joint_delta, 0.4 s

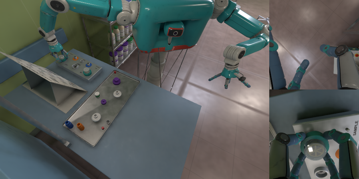R joints -14 110 -100 79 38 41 -31, -102 -750 918, 1 1 -100, 14 99 2, 50, tips 0 -31 123, 32 0 123, 0 33 123, -31 0 123. L joints 57 56 -63 123 -125 103 25, 418 273 993, 27 28 -92, 66 -75 -4, 36, tips 0 25 124, 96 0 108, 0 -24 123, -96 0 108. Torso joints 539. Base. Camera 762 -400 1578, -57 16 -81, 22 98 3

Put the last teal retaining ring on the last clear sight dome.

R501492502496501496500485t500515495i476504491m502476491r523504491 L500499500500500500500501i499500500m500499500
